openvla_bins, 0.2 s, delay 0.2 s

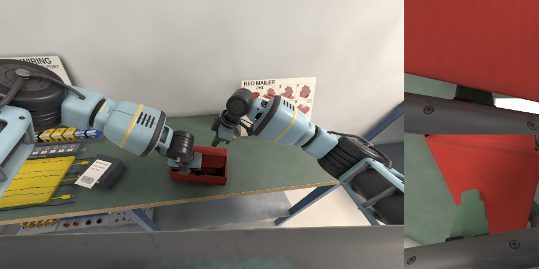R 51 36 577, -31 64 70, -10 71 -70, 0. L -57 144 582, 2 53 85, 100 5 -5, 0. Base. Head -1 45. Camera 588, 0 -71 -71

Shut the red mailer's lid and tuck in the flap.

128 139 130 128 128 128 0 128 129 128 140 129 127 0 128 128 128 128 128
